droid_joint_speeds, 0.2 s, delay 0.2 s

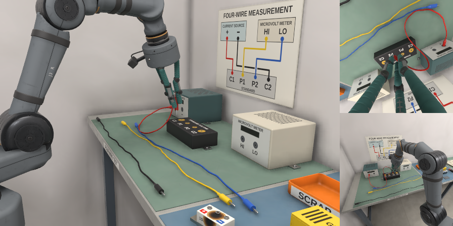R joints 0 22 14 80 -16 76 -32, 638 -145 133, 36 -6 -93, 23 97 2, 14. Torso joints 555. Base. Camera -175 -633 333, 82 51 -24, 53 -85 0

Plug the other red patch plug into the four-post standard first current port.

[-0.19, 0.17, 0.05, 0.46, 0.97, -1.14, 0.31, 1.00, 0.000, 0.000, 0.000, 0.00]
